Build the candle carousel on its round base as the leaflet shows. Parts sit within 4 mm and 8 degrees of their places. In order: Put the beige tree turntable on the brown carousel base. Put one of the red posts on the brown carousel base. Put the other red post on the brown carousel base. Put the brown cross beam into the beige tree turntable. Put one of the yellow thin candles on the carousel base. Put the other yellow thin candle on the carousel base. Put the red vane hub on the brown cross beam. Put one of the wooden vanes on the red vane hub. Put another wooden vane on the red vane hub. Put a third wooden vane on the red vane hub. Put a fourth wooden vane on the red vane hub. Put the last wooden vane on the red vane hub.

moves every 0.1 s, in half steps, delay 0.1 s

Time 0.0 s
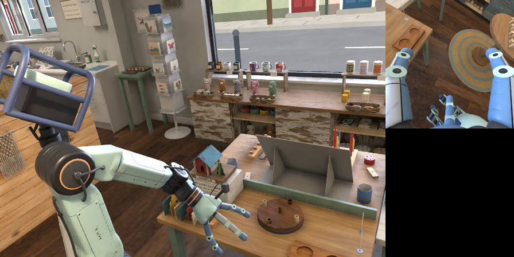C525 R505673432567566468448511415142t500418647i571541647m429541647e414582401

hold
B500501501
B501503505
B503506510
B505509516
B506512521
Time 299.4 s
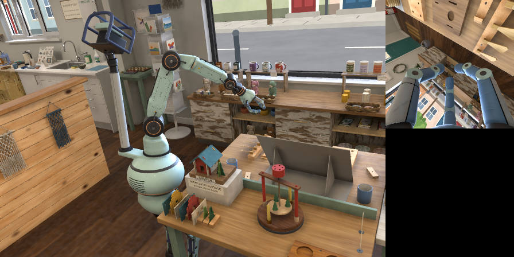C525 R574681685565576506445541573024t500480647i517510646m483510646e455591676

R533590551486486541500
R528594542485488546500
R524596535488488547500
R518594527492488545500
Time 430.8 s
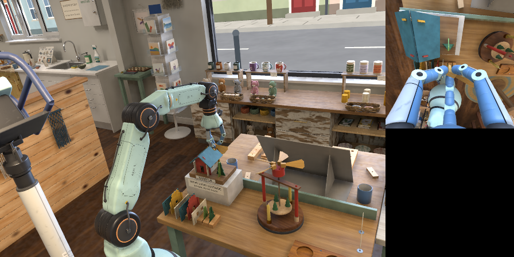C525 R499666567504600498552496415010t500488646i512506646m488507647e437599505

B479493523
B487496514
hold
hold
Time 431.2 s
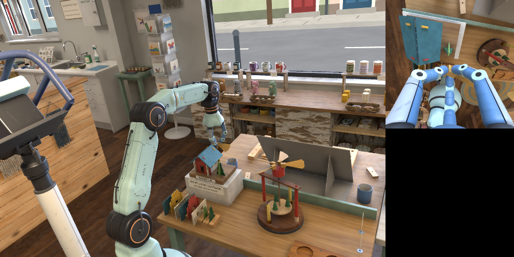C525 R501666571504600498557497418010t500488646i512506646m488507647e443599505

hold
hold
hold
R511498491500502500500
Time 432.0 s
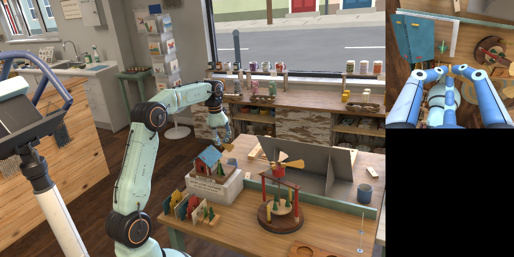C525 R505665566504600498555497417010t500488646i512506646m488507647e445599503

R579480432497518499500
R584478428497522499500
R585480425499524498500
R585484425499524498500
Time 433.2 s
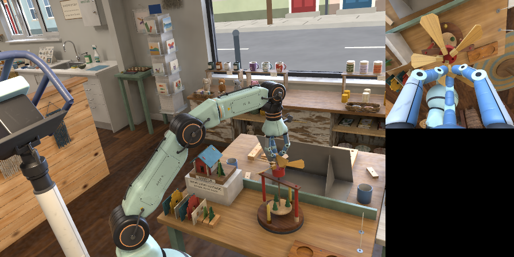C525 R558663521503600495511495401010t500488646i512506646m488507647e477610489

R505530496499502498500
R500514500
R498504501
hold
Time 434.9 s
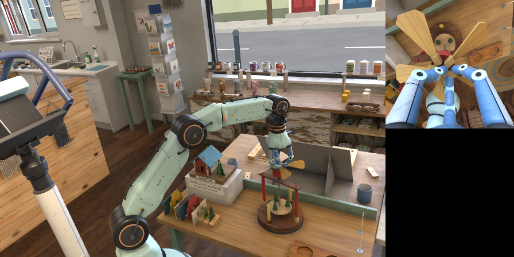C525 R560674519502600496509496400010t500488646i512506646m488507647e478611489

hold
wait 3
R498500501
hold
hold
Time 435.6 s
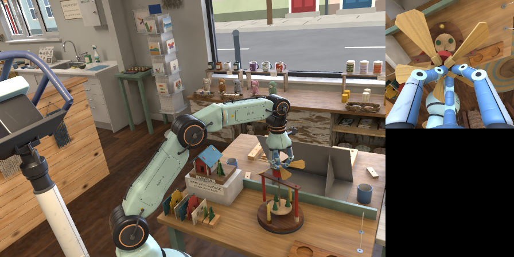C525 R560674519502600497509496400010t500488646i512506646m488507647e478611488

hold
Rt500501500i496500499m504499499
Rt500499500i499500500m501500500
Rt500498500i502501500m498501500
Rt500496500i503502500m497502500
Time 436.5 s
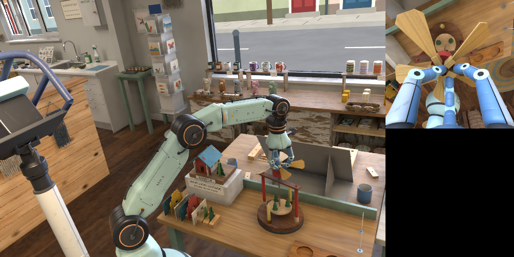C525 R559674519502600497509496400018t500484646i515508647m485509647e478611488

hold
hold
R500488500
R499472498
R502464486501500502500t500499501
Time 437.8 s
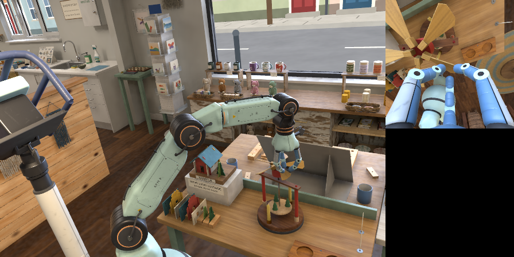C525 R562667504501600501509501400019t500482647i515508647m484509647e477607480

R502510499
R502510499
R500508500
R498506501
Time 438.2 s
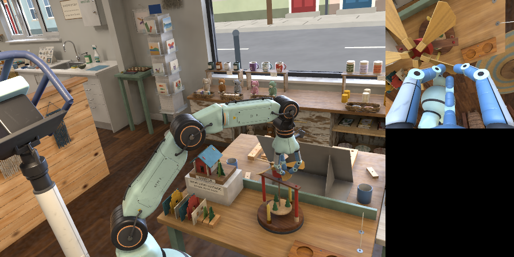C525 R562670504501600500509500400019t500482647i515508647m484509647e478607480

hold
R500500500
hold
hold
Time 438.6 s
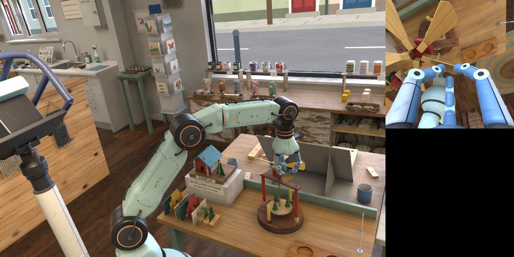C525 R562671504501600500509500400019t500482647i515508647m484509647e477607480

R500488500
R497474499t500495500i504503500m496502500
R488460497501500497500t500485500i513508500m487508500
R474452492503500492500
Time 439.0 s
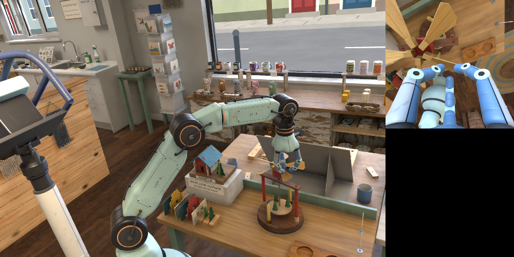C525 R561667504502600501509500400024t500479647i517510647m483510647e477607480

R450454485505500487500
R432464480505500482500
R422474478504500481500
R418482477506500480500
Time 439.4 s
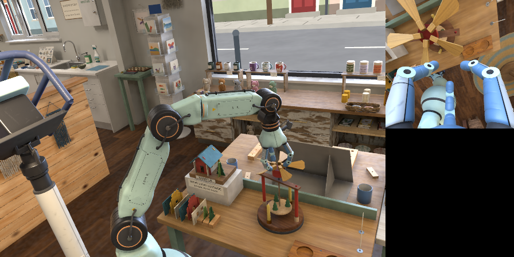C525 R550658500513599504509503400049t500467647i528516647m472517647e462595476

R415488476508500479500
R412490474507500477500
R409492473507500477500
R410494474506500480500
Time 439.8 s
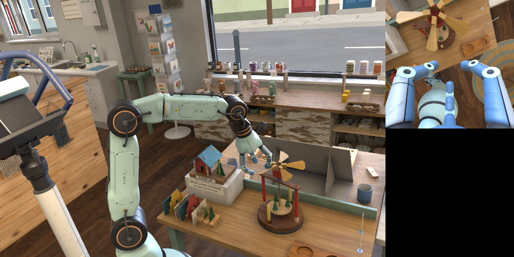C525 R532656495530595510510507401049t500467647i528516647m471517647e434584470

R422496478504500485500
R440498483504500489500
R458500488
R473500492501500497500
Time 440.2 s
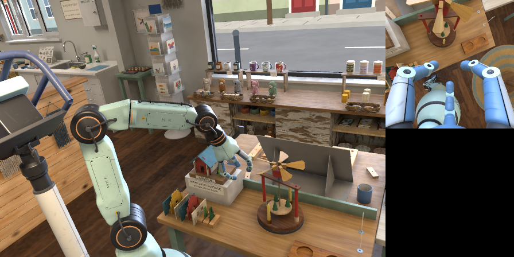C525 R517655491540590514511510401049t500467647i528516647m471517647e409582464

R487500495500500500500
hold
hold
hold
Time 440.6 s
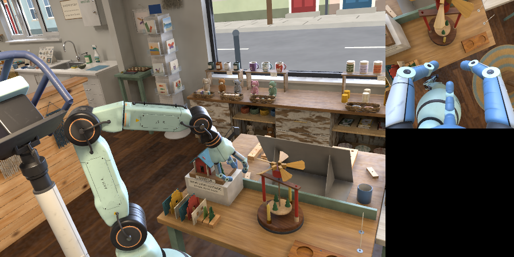C525 R514655489541590514511510401049t500467647i528516647m471517647e405583462

hold
hold
hold
hold
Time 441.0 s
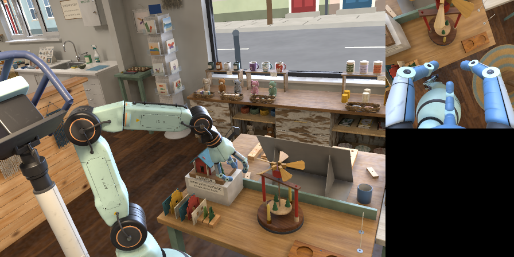C525 R514655489541590514511510401049t500467647i528516647m471517647e405583462

hold
hold
hold
hold
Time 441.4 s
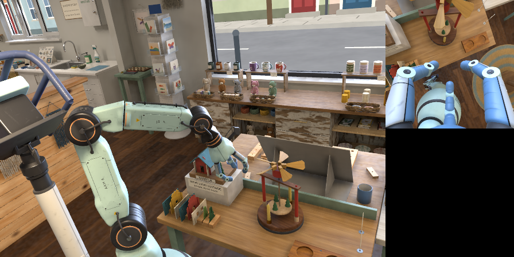C525 R514655489541590514511510401049t500467647i528516647m471517647e405583462

done
